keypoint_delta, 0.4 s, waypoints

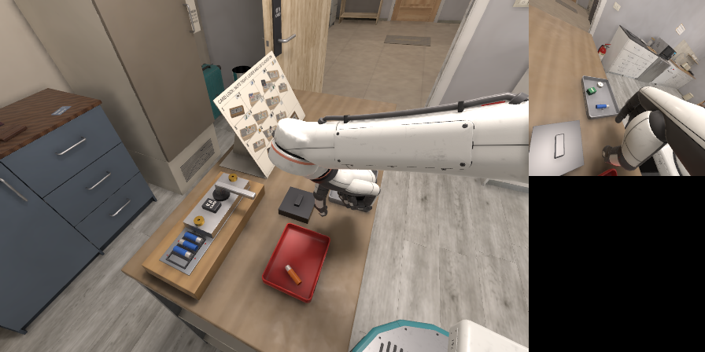R 156 505 391, 1 100 1, 92 -1 39, 38, tips 22 26 177, 21 108 178, 9 62 105, -14 57 94, -30 56 84. Base. Camera 581, -5 70 71, 100 7 0

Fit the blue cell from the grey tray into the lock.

R531502540502500522502500473t500500500i500500500m500500500r500500500l500500499 B500500500
